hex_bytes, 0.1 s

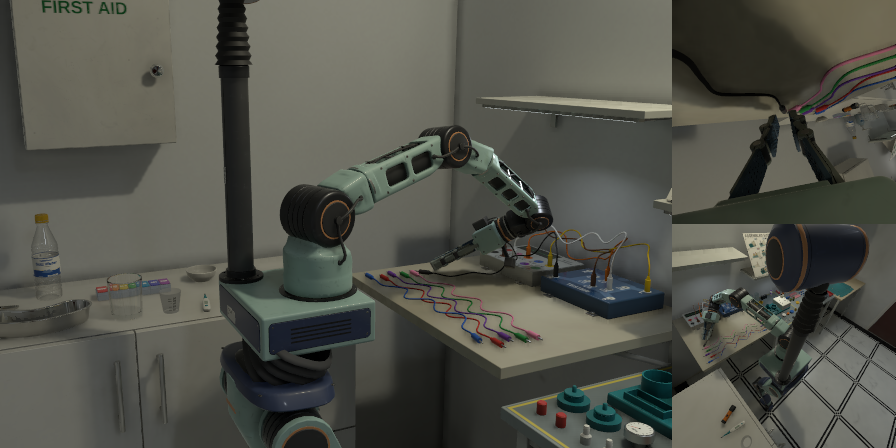R 272 515 1767, -77 54 35, -41 1 -91, 20. Base. Camera 555, 0 23 97, 100 0 0

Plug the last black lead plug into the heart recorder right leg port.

80A80486C800800800DA3800800800
